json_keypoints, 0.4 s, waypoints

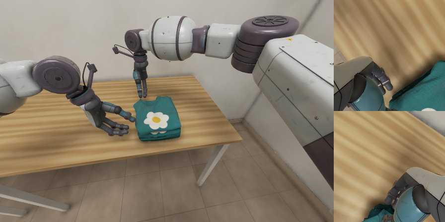R 795 34 905, -64 5 -77, 76 -9 -64, 25, tips 21 36 153, 30 81 154, 5 81 154. L 585 91 904, -7 -80 -59, -5 -59 81, 44, tips 21 -26 153, 30 -90 154, 6 -90 154. Base. Head -10 42. Camera 257 -14 1249, 73 -13 -67, -17 -98 0
{"right": {"points": [871.7, 28.0, 996.9, 778.3, 36.1, 918.7, 812.4, 32.0, 890.3], "thumb": [21.2, 35.7, 153.0], "index": [30.0, 80.7, 154.4], "middle": [5.4, 80.6, 154.3]}, "left": {"points": [593.3, 187.4, 974.3, 583.9, 72.1, 929.3, 587.0, 109.7, 877.7], "thumb": [21.2, -25.6, 153.3], "index": [29.9, -89.7, 154.3], "middle": [5.6, -90.2, 154.2]}, "base": [0.0, 0.0, 0.000], "head": [-0.174, 0.733]}

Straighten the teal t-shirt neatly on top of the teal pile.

{"right": {"points": [878.6, 12.9, 1014.3, 789.2, 29.9, 934.0, 816.5, 24.1, 910.6], "thumb": [21.2, 39.7, 153.0], "index": [30.0, 76.4, 154.4], "middle": [5.5, 75.6, 154.3]}, "left": {"points": [593.2, 187.4, 974.4, 583.8, 72.0, 929.4, 586.9, 109.6, 877.8], "thumb": [21.4, -26.0, 153.3], "middle": [5.7, -89.7, 154.1]}}
